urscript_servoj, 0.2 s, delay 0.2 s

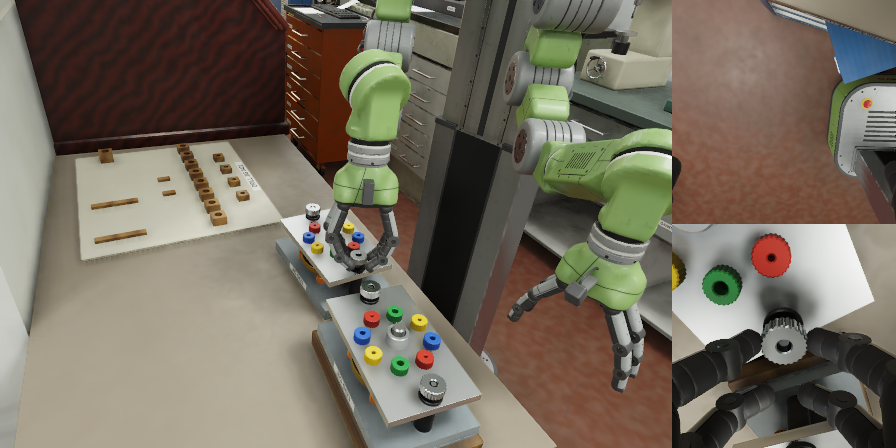R joints -42 31 18 69 130 137 31, 502 192 101, 12 15 -98, -76 65 0, 24, tips 18 -20 147, 18 20 147, -18 16 145, -18 -14 145. L joints 44 -22 74 62 116 153 162, 358 467 72, 0 0 -100, 0 -100 0, 126, tips 18 74 147, 18 -74 147, -18 -74 147, -18 74 147. Torso joints 755. Base. Camera 914 590 520, -57 -63 -53, -77 64 7
servoj([-0.7320, 0.5421, 0.3215, 1.2039, 2.2689, 2.3909, 0.5418]) # right
rq_move(206) # right
set_thumb([0.018, -0.020, 0.147]) # right
set_index([0.018, 0.020, 0.147]) # right
set_middle([-0.018, 0.016, 0.145]) # right
set_ring([-0.018, -0.014, 0.145]) # right
servoj([0.7708, -0.3805, 1.2916, 1.0904, 2.0191, 2.6692, 2.8196]) # left
rq_move(0) # left
set_thumb([0.018, 0.074, 0.147]) # left
set_index([0.018, -0.074, 0.147]) # left
set_middle([-0.018, -0.074, 0.147]) # left
set_ring([-0.018, 0.074, 0.147]) # left
set_torso([0.755])
set_base([0.000, 0.000, 0.0000])

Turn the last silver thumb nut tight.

servoj([-0.7845, 0.6010, 0.2519, 1.2011, 2.0142, 2.4817, 1.3821]) # right
rq_move(238) # right
set_thumb([0.019, -0.014, 0.144]) # right
set_index([0.017, 0.010, 0.144]) # right
set_middle([-0.018, 0.012, 0.144]) # right
set_ring([-0.018, -0.009, 0.144]) # right
servoj([0.7706, -0.3815, 1.2924, 1.0909, 2.0188, 2.6696, 2.8195]) # left
set_base([0.000, 0.000, 0.0002])
